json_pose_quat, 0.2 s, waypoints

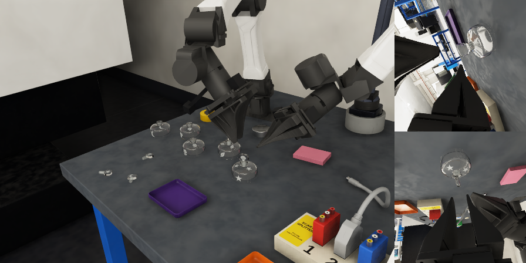R 390 -157 919, -6 59 -81, -100 -10 0, 21. L 357 -110 896, 86 -34 -38, -12 58 -81, 0. Camera 1016 306 1306, -66 -61 -43, -64 76 -9
{"right": {"position": [0.390, -0.157, 0.919], "rotation": [0.207, -0.704, 0.639, 0.232], "gripper": 0.021}, "left": {"position": [0.357, -0.110, 0.896], "rotation": [0.420, -0.275, 0.784, -0.367], "gripper": 0.000}}

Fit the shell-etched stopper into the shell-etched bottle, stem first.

{"right": {"position": [0.389, -0.152, 0.910], "rotation": [0.200, -0.721, 0.618, 0.240]}, "left": {"rotation": [0.419, -0.274, 0.784, -0.367]}}
